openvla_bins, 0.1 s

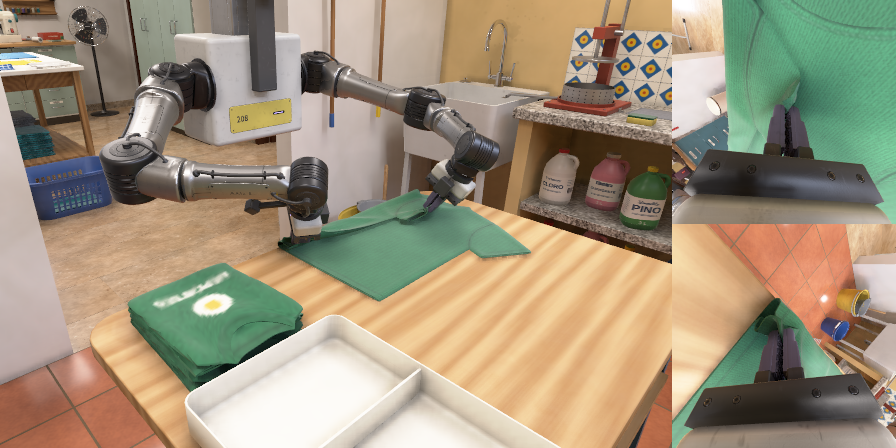R -75 24 1025, -14 56 82, -22 -82 53, 4. L 233 -48 1181, -44 64 63, 68 69 -24, 4. Base. Camera 482, 1 -91 -42

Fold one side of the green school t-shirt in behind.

128 129 128 128 128 128 17 128 128 128 130 128 129 17 128 128 128
